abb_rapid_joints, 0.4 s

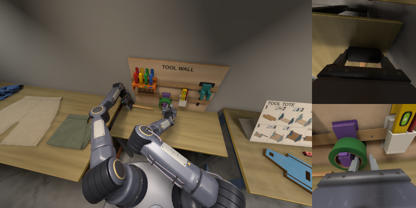R joints -64 100 -60 95 28 -29 43, 635 -5 861, 94 -1 -34, -1 -100 0, 30. L joints 35 85 69 29 107 -84 -99, 644 363 784, 0 -29 -96, 100 -1 0, 89. Torso joints 537. Base. Camera 51 16 1548, 64 11 -76, 17 -99 0
T_ROB_R: MoveAbsJ [-64.2,100.2,-59.9,95.2,28.0,-29.3,43.3], vmax, fine, tool0;
T_ROB_R: g_MoveTo 29.7;
T_ROB_L: MoveAbsJ [35.4,85.5,69.1,28.9,107.2,-83.6,-98.5], vmax, fine, tool0;
T_ROB_L: g_MoveTo 88.8;
Set_torso [537.3];
Set_base [0.0,0.0,0.0];

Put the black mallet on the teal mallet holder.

T_ROB_R: MoveAbsJ [-70.5,96.3,-57.3,107.5,25.1,-34.1,46.0], vmax, fine, tool0;
T_ROB_L: MoveAbsJ [44.2,79.5,69.6,49.5,107.2,-81.4,-89.3], vmax, fine, tool0;
T_ROB_L: g_MoveTo 78.8;
Set_torso [538.6];
Set_base [-0.1,-0.1,0.0];
